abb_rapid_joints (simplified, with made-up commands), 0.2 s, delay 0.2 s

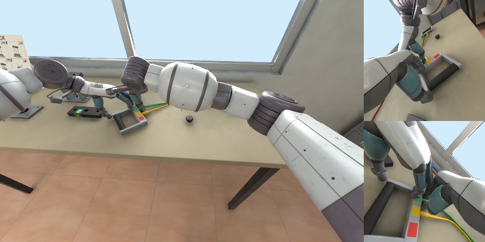R joints 109 14 -76 96 42 -82 56, 776 183 22, 2 -3 -100, 93 36 1, 6, tips 11 48 151, 30 72 155, 14 77 157. L joints 114 67 -83 102 116 -50 -46, 736 273 35, 8 -15 -99, -37 91 -17, 81, tips 22 -8 153, 30 -111 154, 7 -107 153. Torso joints 288. Base. Camera 255 -3 440, 71 -2 -70, -3 -100 0
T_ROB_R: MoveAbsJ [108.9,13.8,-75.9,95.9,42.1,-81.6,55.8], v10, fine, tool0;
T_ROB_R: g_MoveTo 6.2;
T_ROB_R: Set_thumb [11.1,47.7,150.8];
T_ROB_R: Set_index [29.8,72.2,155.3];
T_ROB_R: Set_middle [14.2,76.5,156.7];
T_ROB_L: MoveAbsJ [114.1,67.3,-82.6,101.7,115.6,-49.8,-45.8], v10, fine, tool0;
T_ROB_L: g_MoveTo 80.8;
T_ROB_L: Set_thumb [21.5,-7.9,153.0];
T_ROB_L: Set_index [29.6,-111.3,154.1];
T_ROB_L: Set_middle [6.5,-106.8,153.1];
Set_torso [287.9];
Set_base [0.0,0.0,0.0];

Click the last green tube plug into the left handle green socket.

T_ROB_R: MoveAbsJ [108.9,13.8,-75.7,95.8,42.7,-81.0,54.9], v20, fine, tool0;
T_ROB_R: g_MoveTo 0.0;
T_ROB_R: Set_thumb [28.3,96.0,123.5];
T_ROB_R: Set_index [28.8,34.9,136.1];
T_ROB_R: Set_middle [6.6,51.4,144.6];
T_ROB_L: MoveAbsJ [113.7,65.4,-84.0,100.6,112.9,-50.0,-44.0], v60, fine, tool0;
T_ROB_L: g_MoveTo 77.6;
T_ROB_L: Set_thumb [21.4,-8.7,153.0];
T_ROB_L: Set_index [29.7,-106.3,155.0];
T_ROB_L: Set_middle [5.4,-108.1,154.4];
Set_base [-0.1,0.0,0.0];
